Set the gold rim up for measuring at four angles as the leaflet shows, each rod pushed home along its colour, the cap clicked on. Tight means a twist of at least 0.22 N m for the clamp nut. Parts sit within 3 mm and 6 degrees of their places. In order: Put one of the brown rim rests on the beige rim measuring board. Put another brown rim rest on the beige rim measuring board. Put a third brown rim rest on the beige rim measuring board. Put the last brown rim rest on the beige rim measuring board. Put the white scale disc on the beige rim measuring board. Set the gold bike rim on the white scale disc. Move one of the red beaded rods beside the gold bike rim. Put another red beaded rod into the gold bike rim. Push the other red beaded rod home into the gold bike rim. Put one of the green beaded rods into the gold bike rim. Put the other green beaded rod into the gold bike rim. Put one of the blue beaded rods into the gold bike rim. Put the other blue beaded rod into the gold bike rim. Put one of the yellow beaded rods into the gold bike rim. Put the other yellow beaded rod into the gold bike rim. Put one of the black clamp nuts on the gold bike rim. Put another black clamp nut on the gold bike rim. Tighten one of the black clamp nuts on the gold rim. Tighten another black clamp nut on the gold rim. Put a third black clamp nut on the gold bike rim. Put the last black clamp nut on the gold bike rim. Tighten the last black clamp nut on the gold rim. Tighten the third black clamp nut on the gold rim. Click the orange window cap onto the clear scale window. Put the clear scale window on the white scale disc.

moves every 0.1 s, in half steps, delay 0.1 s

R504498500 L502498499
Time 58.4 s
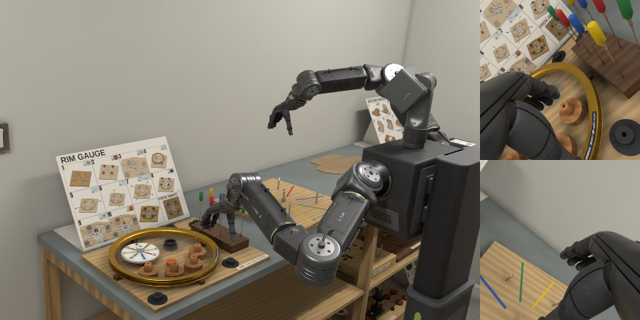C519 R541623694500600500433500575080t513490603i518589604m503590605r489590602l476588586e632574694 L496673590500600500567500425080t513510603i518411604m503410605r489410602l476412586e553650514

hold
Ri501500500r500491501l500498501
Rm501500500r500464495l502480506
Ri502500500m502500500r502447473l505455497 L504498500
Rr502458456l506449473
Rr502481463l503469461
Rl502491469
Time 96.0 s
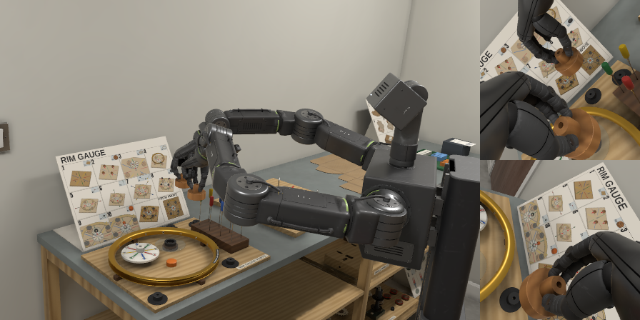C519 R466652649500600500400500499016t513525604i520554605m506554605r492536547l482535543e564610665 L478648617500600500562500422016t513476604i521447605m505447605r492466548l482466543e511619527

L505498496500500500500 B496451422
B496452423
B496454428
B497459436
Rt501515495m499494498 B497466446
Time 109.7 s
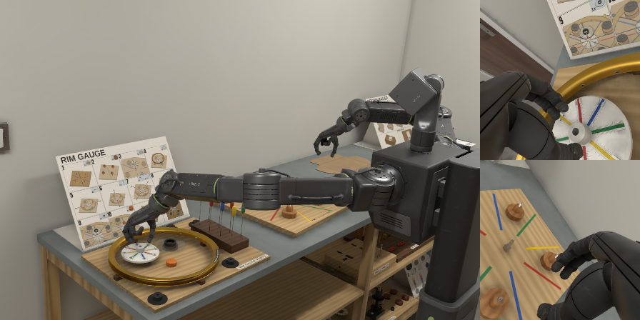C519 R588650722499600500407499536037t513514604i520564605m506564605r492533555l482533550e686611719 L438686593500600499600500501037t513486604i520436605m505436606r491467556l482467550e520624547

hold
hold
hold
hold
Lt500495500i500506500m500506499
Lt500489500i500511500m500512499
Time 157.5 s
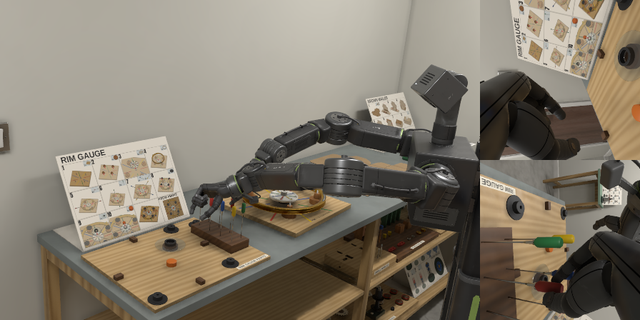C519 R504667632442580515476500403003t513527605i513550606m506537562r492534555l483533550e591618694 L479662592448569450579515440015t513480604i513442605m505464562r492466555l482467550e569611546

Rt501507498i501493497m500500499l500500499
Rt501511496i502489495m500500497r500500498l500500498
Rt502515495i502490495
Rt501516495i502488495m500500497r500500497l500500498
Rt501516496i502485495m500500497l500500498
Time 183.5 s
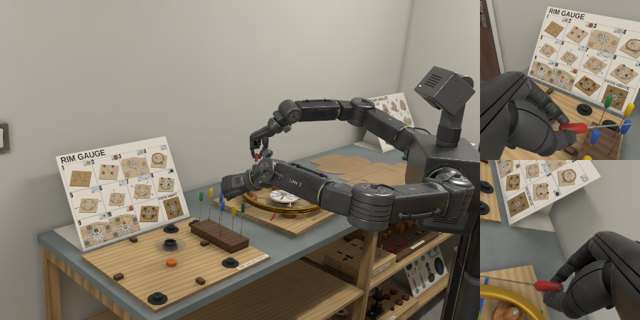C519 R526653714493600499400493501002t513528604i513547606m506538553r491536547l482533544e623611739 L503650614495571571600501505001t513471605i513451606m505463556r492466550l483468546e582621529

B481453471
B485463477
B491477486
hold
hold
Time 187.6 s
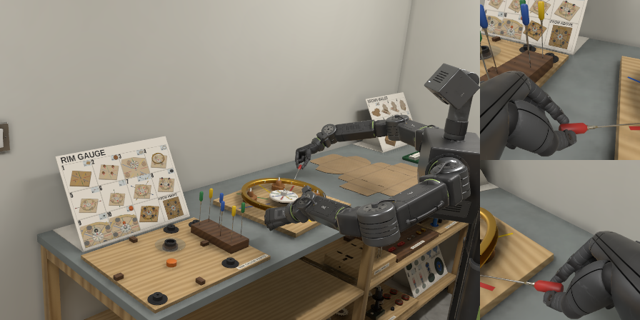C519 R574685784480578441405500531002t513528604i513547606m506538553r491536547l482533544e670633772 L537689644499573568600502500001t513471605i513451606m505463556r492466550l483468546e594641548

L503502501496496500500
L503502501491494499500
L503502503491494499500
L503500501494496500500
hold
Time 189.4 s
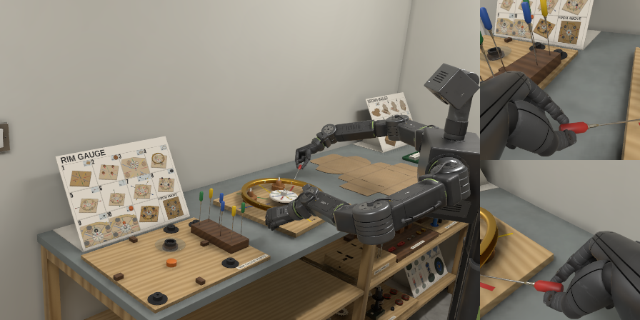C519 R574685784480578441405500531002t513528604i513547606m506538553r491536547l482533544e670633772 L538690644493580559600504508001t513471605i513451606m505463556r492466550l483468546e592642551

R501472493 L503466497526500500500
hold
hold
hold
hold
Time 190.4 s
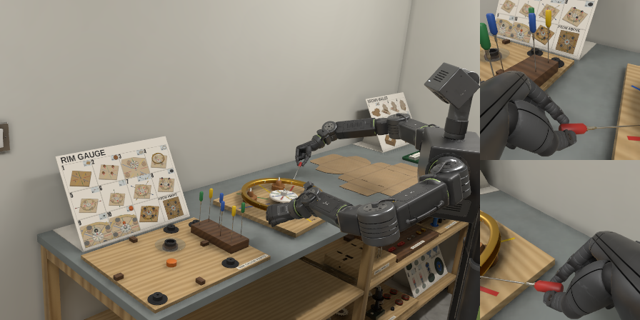C519 R574682783480578441405500531002t513528604i513547606m506538553r491536547l482533544e670631772 L538685645494572569600502507001t513471605i513451606m505463556r492466550l483468546e594641548

R498500490 L499498509
R499500487 L502500510
R499502486 L504502509500502500500
R499502486 L504502509
R499502487 L504500509
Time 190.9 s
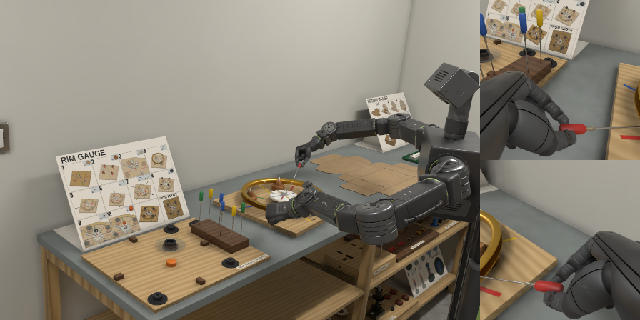C519 R573682781480579442405500532002t513528604i513547606m506538553r491536547l482533544e671631772 L538685647497572569600502503001t513471605i513451606m505463556r492466550l483468546e593641549

R498500490 L503500507
hold
hold
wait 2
R499504487498500501500 L499504509504500500500
R497514475493500503500 L498508522507502501500
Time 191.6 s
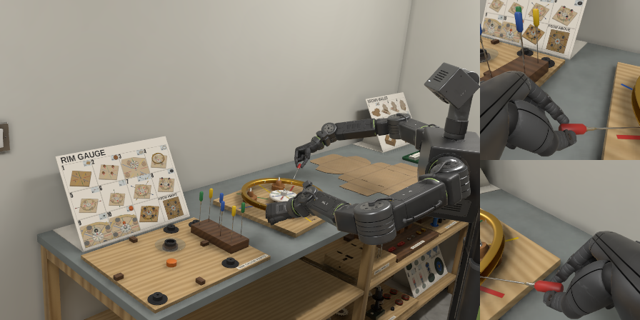C519 R573683780480579442405500532002t513528604i513547606m506538553r491536547l482533544e671631772 L538685648497572569600502503001t513471605i513451606m505463556r492466550l483468546e593641550

R491524462487500505500 L496514538511508500500
R489530455481500506500 L493518548513512499500
R486530448479500506500 L494518556514516499500
R485528446477500507500e489538494 L495518558514516499500
R484524444477500507500e491542493 L499516556514516499500
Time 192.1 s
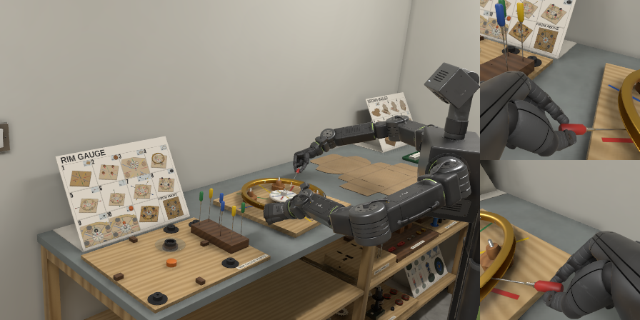C519 R571687774478573435405500532002t513528604i513547606m506538553r491536547l482533544e670634772 L537688656501568574600502497001t513471605i513451606m505463556r492466550l483468546e591645555

R487520447477500507500e493542492 L502512553514516499500
R490514452481500507500e493534494 L504508548512514497500
R492508458487500505500e496526495 L506504541508512499500
R492504464 L506500532
R493500471498500501500 L508498525500504500500e488496524
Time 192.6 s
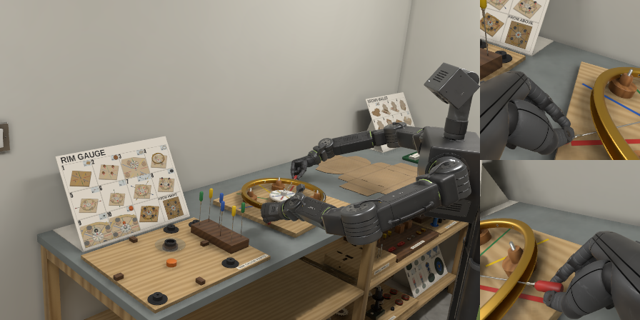C519 R568691764475562426405500532002t513528604i513547606m506538553r491536547l482533544e669641771 L537690667510561579599500487000t513467604i514456604m505463556r492466550l483468546e587648562

R496498478 L506498515498500501500e491494516
L505498507e494494511
Le498498505
hold
R501496497
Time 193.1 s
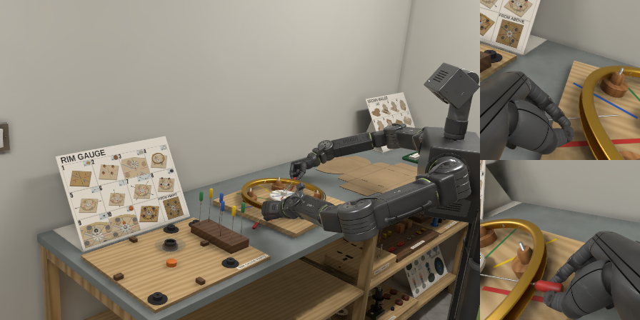C519 R566691760475561425405500532002t513528604i513547606m506538553r491536547l482533544e669641770 L538690670511561578599501486000t513467604i514456604m505463556r492466550l483468546e586647565

R501498497
hold
R503498501
R505498507498500501500
R503498503
R500498496500500500500e495510498
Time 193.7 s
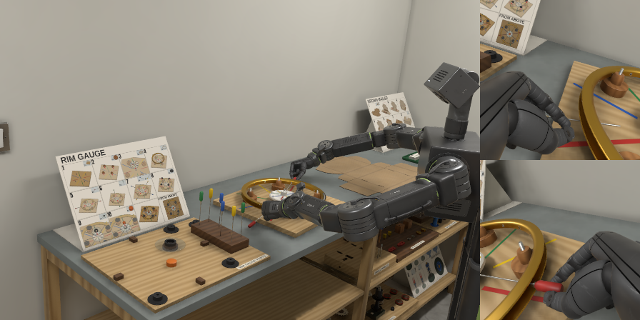C519 R567691761475561425405500532002t513528604i513547606m506538553r491536547l482533544e669641770 L538690670511561578599501486000t513467604i514456604m505463556r492466550l483468546e586647565

R499498486502500499500e499510498
R496498480e495512498
R495498476e495510498
R495496476e495508498
R496496480
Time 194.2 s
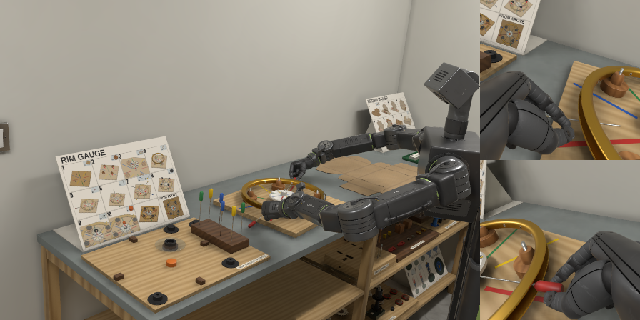C519 R566691759475562425405500532002t513528604i513547606m506538553r491536547l482533544e669643770 L538690670511561578599501486000t513467604i514456604m505463556r492466550l483468546e586647565

R497496482
hold
hold
hold
hold
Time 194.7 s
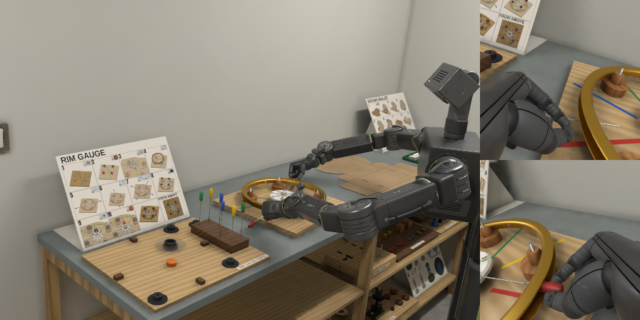C519 R565691756475562425405500532002t512528604i513547606m506538553r491536547l482533544e669643770 L538690670511561578599501486000t513467604i514456604m505463556r492466550l483468546e586647565

hold
hold
R502498495
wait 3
Rt501507498i501492497l500499501 Lt500507501i499492501m500502504r500501506l499499504
Rt500502500i500498500l500500501 Lt500512501i499487501
Rt500499500i500501500l500501500 Li499488501
Rt500499500i500501500l500501500 Lm500500502
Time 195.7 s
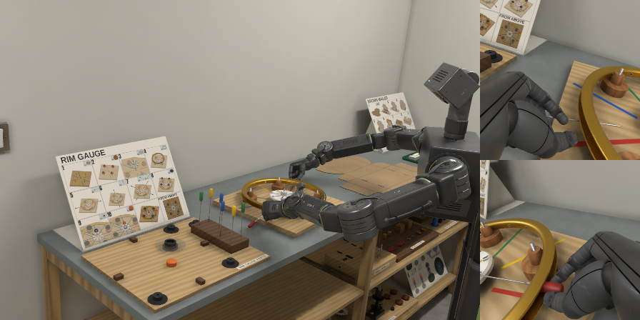C519 R565691756475562425405500532003t512527604i513549606m506538553r491536547l482533545e669643770 L538690670511561578599501486006t513475604i513447605m505465560r492467555l482467549e586647565

Rt500498499i500501499 Ll501500501
Rt501498500i500502500 Lm500499501
Rt500493500i499509499m500500502r500500501l501500501 Lm500499501
Rt500493501i499509500m500499505r501497503l501499502
Rt500496500m500499504r500499504l501498503 Lm500499501
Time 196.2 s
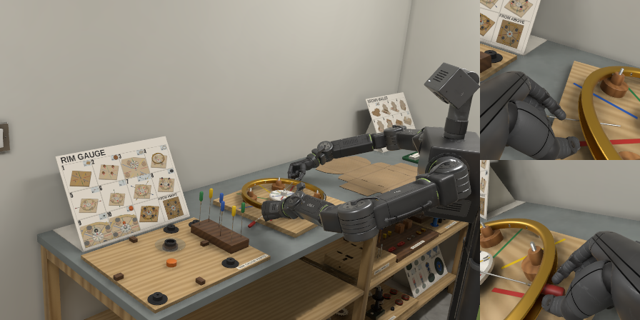C519 R565691756475562425405500532011t512522604i513554605m506538554r491536547l482534545e669643770 L538690670511561578599501486013t513479605i513442605m506464561r492467556l482467550e586647565

Rm500498504r500499503
R501498497m500499503r500501504
Rm500499503r500499504l500500501
R503494501r500499504 L499498498496502501500
R506482515m500500502r500500502l500500501 L490500497487510505500
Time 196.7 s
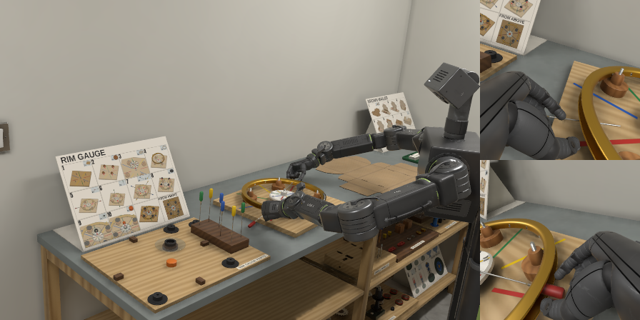C519 R565691756475562425405500532014t512520604i512559606m506536560r492534554l482532548e669643770 L538690670511561578599501486013t513479605i513442605m506464562r492467556l482467550e586647565

R511464522503498501500r500500501 L481500495476518510500
R517436510508496499500l501501501 L474500493467524513500
R523414487519492499500m499501501 L469500493461526516500
R529406460529488497500l500501501 L468498491462526517500
R536410445537484496500 L468498491462526517500
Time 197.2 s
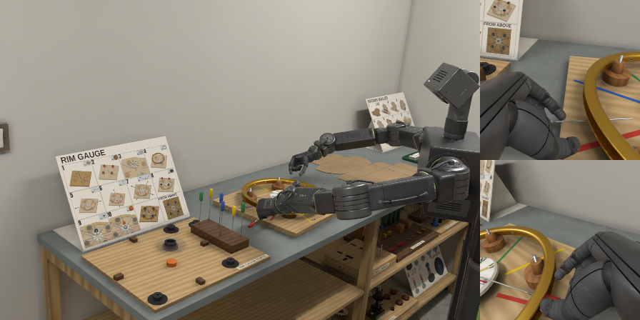C519 R568682757477566428404499529015t512520604i512559606m505536562r492534555l483533549e672639771 L534692669515575565596504473013t513479605i513442605m506464562r492467556l482467550e582636570

R539418437539482495500 L470500490461526516500
R539424437542482496500 L468498491463524515500e491384607
R541424434542482496500 L464496491462522517500e495442569
R541422434543480496500 L463494489462522519500e494498535
R543420429543480496500 L468500489462524517500
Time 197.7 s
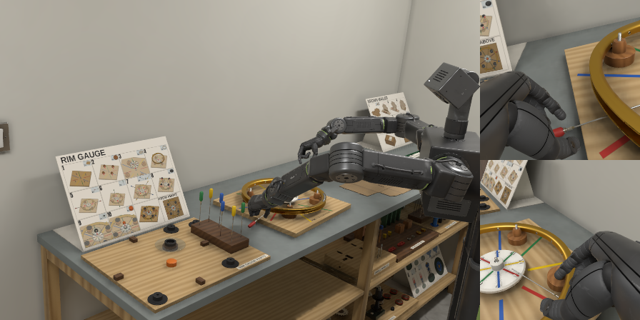C519 R575667746486583446402495518015t512520604i512559606m505536562r492534555l482533550e678630773 L527692668515590541589505456013t513479605i513442605m506464562r492467556l482467550e579615586

R542420427545480495500 L472502490461526516500
R542420427545480495500 L473504491461528516500
R542424432543480496500 L474502495463526515500
R534442450533484496500 L481502497472520511500
hold
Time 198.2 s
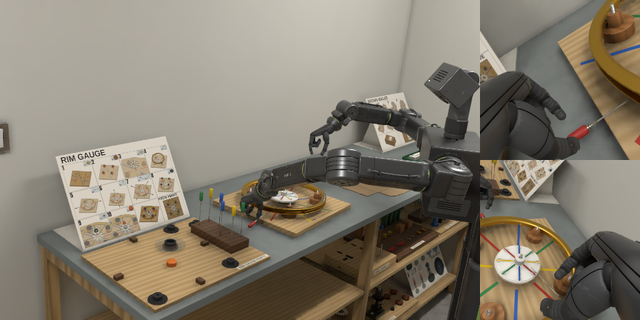C519 R583652734494596472400495504015t512520604i512559606m505536562r492534555l482533550e678626773 L521693665510598515580501440013t513479605i513442605m506464562r492467556l482467550e578620590

hold
hold
R502498495
hold
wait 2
L500500496
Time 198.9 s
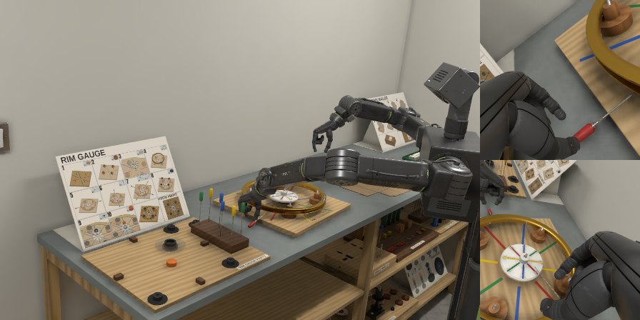C519 R585649731497597478400497500015t512520604i512559606m505536562r492534555l482533550e676625773 L520693665508599510578500437013t513479605i513442605m506464562r492467556l482467550e578620592

hold
hold
hold
L503498497
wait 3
L501508497500492500500
L501518497502486499500
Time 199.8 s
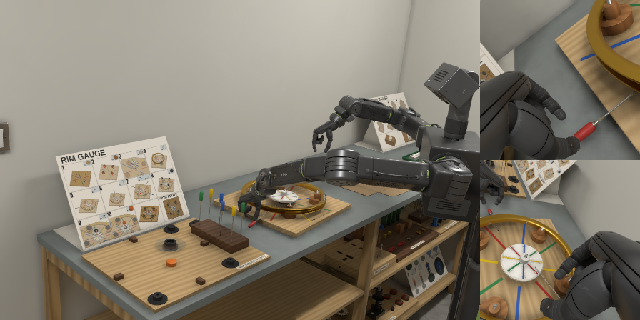C519 R585649731497597478400497500015t512520604i512559606m505536562r492534555l482533550e676625773 L520693665508599510578500437013t513479605i513442605m506464562r492467556l482467550e578620592

L501526497504484499500
L502530499504486499500e497522510
L503534501502490499500e499536503
L503536501e498544501
L503528501
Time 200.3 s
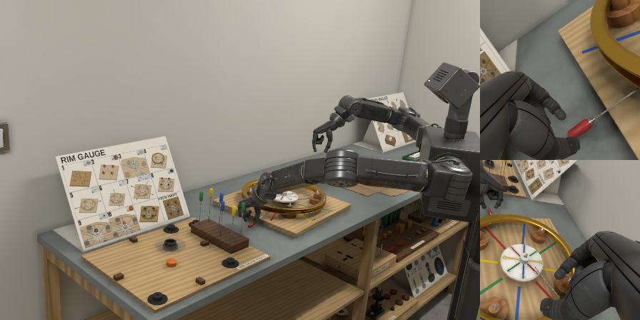C519 R585649731497597478400497500015t512520604i512559606m505536562r492534555l482533550e676624773 L520698665508599512583500444013t513479605i513442605m506464562r492467556l482467550e578622593

hold
L504506499
hold
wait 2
Lt500495500i500505500
hold
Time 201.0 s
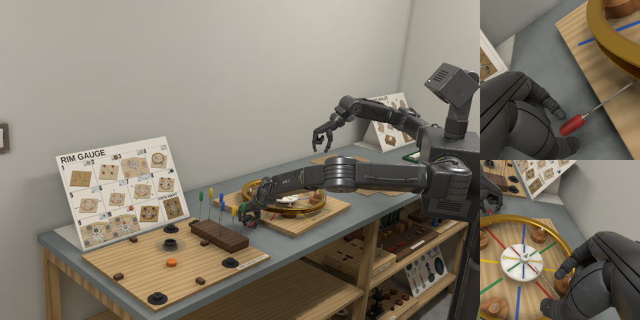C519 R585649731497597478400497500015t512520604i512559606m505536562r492534555l482533550e676625773 L520702665508599512583500445013t513478604i513442605m506464562r492467556l482467550e577626593

Li500505500
Lt500495500i500506500
Lt500495500
Lt500494500i501506500
Lt500493500i501506500
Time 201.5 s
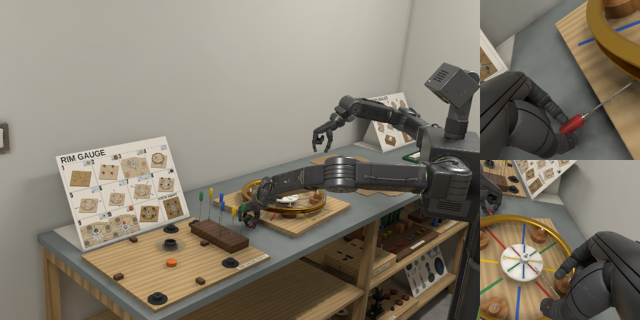C519 R585649731497597478400497500015t512520604i512559606m505536562r492534555l482533550e676625773 L520702665508599512583500445004t513474605i513450606m506464562r492467556l482467550e577626593

Lt500495499i501504499
Lt500491497i501508497m500500499r500499498l500500499
Lt501486495i502512495m500500497r500500497l500500498
Lt501485495
Lt501484495i502513495m500500497r500500498l501500498
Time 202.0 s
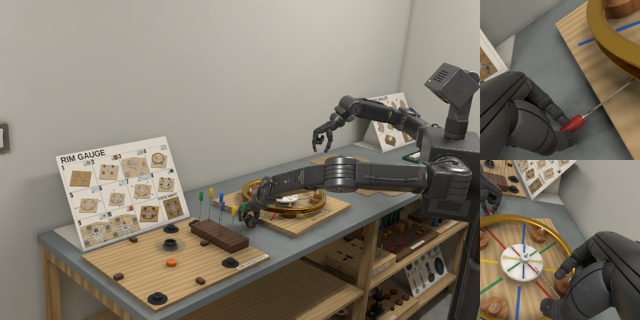C519 R585649731497597478400497500015t512520604i512559606m505536562r492534555l482533550e676625773 L520702665508599512583500445002t513473605i513453606m506464561r492466554l482467549e577626593

Lt501485495m500500497r500500498l501500498
Lr500500498
Lm500500497r500500498l500500498
hold
Lm500500497r500500498l500500498
Lt501490497l501501500
Lm500500499
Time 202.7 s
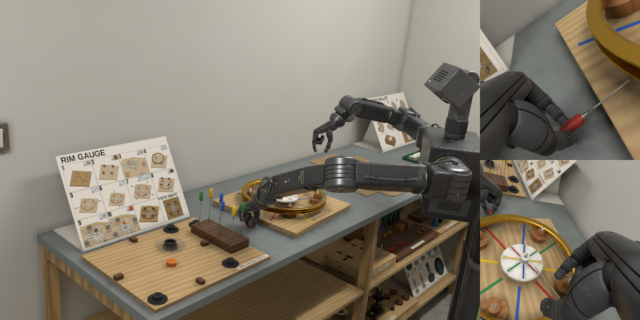C519 R585649731497597478400497500015t512520604i512559606m505536562r492534555l482533550e676625773 L520702665508599512583500445001t513472605i513453606m506463554r492467550l482467545e577626593

hold
hold
hold
Lt501492498
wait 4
R514468477513494499500 L503478497
R523442461525490499500 L503454497
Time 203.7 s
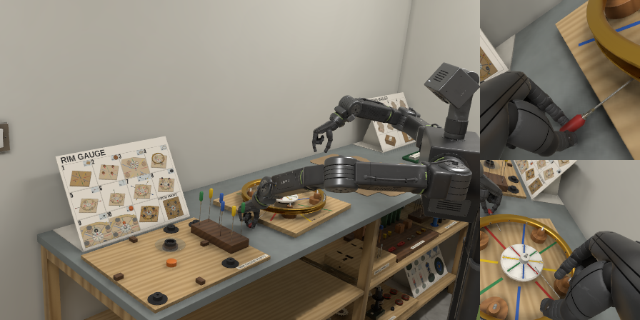C519 R585649731497597478400497500015t512520604i512559606m505536562r492534555l482533550e676625773 L520702665508599512583500445002t513473605i513453606m506463554r492467550l483468545e577626593

R525440460525490499500 L504428499501498502500
R517460474 L505412496497496503500
L509398484491490504500e510426483
L516392465485486506500
L528414431481482507500e518428443
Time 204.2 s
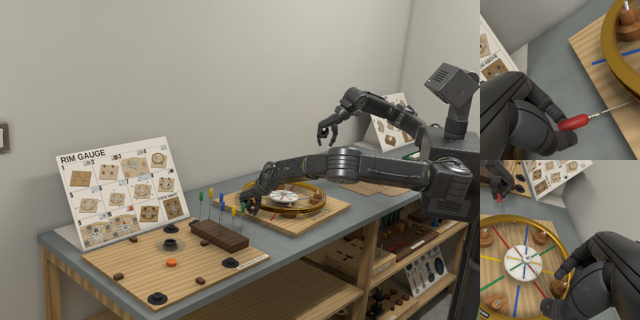C519 R588642726498599489400498495015t512520604i512559606m505536562r492534555l482533550e672622772 L520687664506599510585500447000t513470605i515460603m506463554r492467550l483468545e578618590

Re497492499 L538448401480482510500l500501500e521450418
L542502389480480510500e517490413
L535532404481482507500e511512435
L523536439
hold
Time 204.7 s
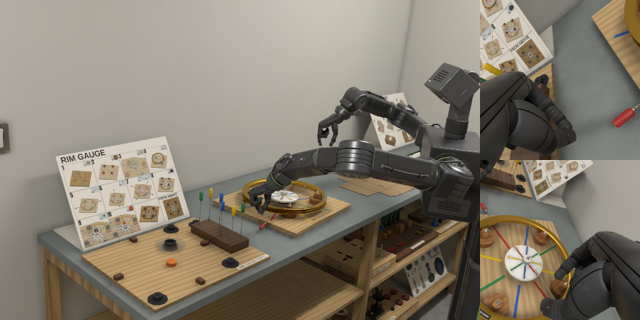C519 R588641726498599489400498495015t512520604i512559606m505536562r492534555l482533550e672621772 L526682647499600498591500458000t513470605i515461603m506463554r492467549l483468545e581609577

hold
R502498499
hold
R503498497 Lt499500500i500498501m500500504r500500503l500499503
L502504499510498498500t500506500i498485503m500502507
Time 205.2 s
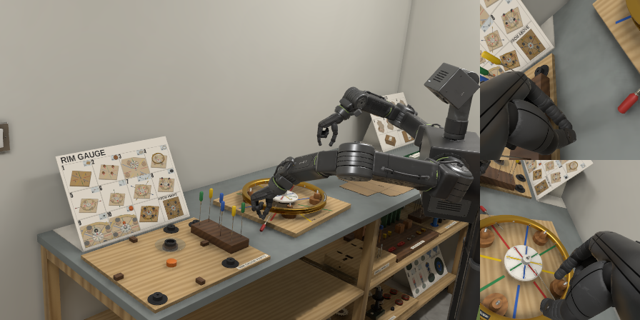C519 R588641726498599489400498495015t512520604i512559606m505536562r492534555l482533550e672621772 L527684645499600495592499460000t513470605i515461603m506463554r492467549l483468546e582611575

L501510502525496492500t500509500i498482502m500501506r500500503
L501518504539492489500m499499505
L501522504544492487500r500500502l500500501
L502524506548490485500m500499501l500500501
L502524506548492485500l500500501
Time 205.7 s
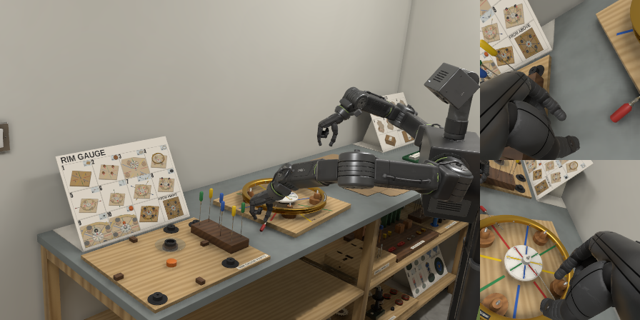C519 R588642726498599489400498495015t512520604i512559606m505536562r492534555l482533550e672621772 L527687646505599514593501463012t513478605i513443605m505463562r492467554l482468549e582615571

L502526506548490485500r499500501e506546472
L502526506549490487500l500500501e506544476
L504526505549490487500r500499501e506544478
L504526505549492487500e507546480
L505526507548492485500
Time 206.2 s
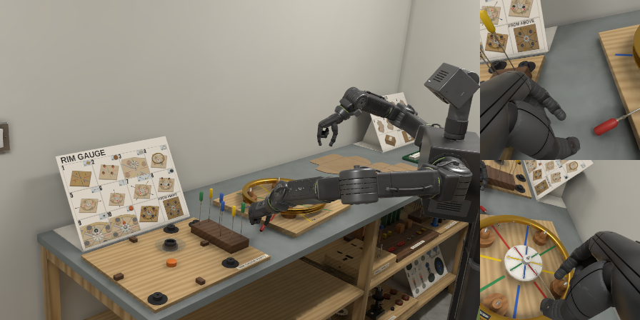C519 R588642726498599489400498495015t512520604i512559606m505536562r492534555l482533550e672621772 L527691649513588545595502470013t513479605i513443605m505463562r492467555l482468550e583624565

L503526507548492485500
L503526507548490485500e513568484
L504526509548490485500e520598481
L503522503537492490500
L502514499524494495500
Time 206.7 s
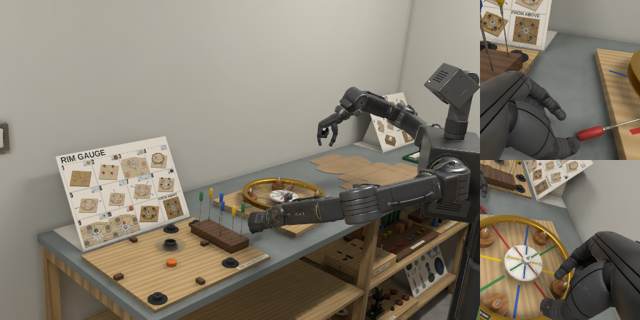C519 R588642726498599489400498495015t512520604i512559606m505536562r492534555l482533550e672621772 L528696652518568571597500475013t513479605i513443605m505463562r492466555l482468550e585635561

hold
hold
hold
hold
hold
hold
